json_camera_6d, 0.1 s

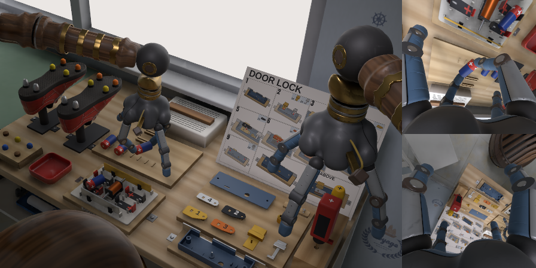R 218 110 846, -5 79 61, -71 -45 54, 195, tips 0 -110 179, 109 0 179, 0 109 179, -109 0 179. L -163 29 1321, -17 73 66, -79 30 -53, 43, tips 0 30 178, 120 0 175, 0 -32 178, -125 0 174. Base. Camera 936, 5 -79 -61
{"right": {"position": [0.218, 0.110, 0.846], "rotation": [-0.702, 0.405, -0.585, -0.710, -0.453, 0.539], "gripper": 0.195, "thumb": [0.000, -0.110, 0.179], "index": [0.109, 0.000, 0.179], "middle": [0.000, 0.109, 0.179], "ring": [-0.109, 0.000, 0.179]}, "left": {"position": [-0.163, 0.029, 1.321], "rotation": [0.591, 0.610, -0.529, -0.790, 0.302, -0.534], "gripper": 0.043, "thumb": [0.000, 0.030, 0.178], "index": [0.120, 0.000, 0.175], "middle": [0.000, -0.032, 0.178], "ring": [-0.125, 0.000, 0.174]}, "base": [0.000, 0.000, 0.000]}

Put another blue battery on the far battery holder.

{"right": {"position": [0.218, 0.110, 0.846], "rotation": [-0.702, 0.404, -0.586, -0.710, -0.453, 0.539], "gripper": 0.195, "thumb": [0.000, -0.110, 0.179], "index": [0.109, 0.000, 0.179], "middle": [0.000, 0.109, 0.179], "ring": [-0.109, 0.000, 0.179]}, "left": {"position": [-0.158, 0.029, 1.306], "rotation": [0.467, 0.643, -0.607, -0.869, 0.204, -0.452], "gripper": 0.028, "thumb": [0.000, 0.017, 0.172], "index": [0.117, 0.000, 0.176], "middle": [0.000, -0.012, 0.168], "ring": [-0.129, 0.000, 0.171]}, "base": [0.000, 0.000, 0.001]}
